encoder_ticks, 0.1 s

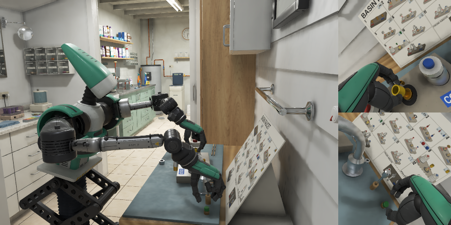R joints 114 63 -98 77 103 -54 -15, 658 -361 66, 2 0 -100, 90 43 2, 34, tips 15 22 124, 24 71 125, 6 71 125, -10 40 66, -21 39 60. L joints 113 22 -88 97 58 -90 79, 584 -1 105, 4 6 -100, -99 -10 -5, 18, tips 15 -28 124, 24 -60 125, 6 -62 125, -10 -42 56, -22 -42 51. Torso joints 145. Base. Camera 713 -1161 470, -20 96 -17, 98 20 -2
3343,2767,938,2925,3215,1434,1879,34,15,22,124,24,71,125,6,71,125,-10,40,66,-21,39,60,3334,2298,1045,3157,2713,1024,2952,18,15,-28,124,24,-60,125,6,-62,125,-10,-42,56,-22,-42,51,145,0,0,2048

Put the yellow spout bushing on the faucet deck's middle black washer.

3343,2767,938,2925,3214,1434,1879,34,15,22,124,24,71,125,6,72,125,-10,40,66,-21,39,60,3332,2298,1043,3157,2710,1026,2953,3,16,-40,121,23,-55,123,6,-56,123,-10,-41,56,-21,-41,51,145,0,0,2048
